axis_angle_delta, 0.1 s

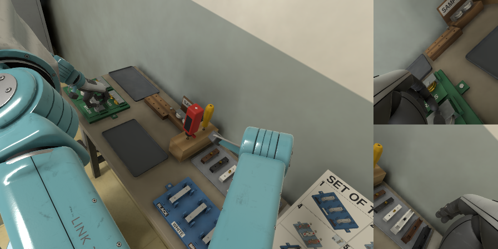R 405 -441 264, 0 0 -100, 100 0 0, 96, tips 15 -12 123, 21 106 124, 4 106 125. L 327 188 37, 0 -1 -100, -100 0 0, 3, tips 18 -32 106, 19 -57 108, 6 -43 71. Base. Camera 42 -502 706, 56 44 -71, 73 -66 17

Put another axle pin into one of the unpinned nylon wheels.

right position: 0.0 0.0 0.0
left position: -0.1 0.0 0.1; rotation: 0.63 -0.68 -0.37 0.1; gripper: 1.2; thumb: 0.0 0.6 0.0; index: -0.1 -0.9 0.0; middle: 0.0 0.0 0.2
base: 0.0 0.0 0.0
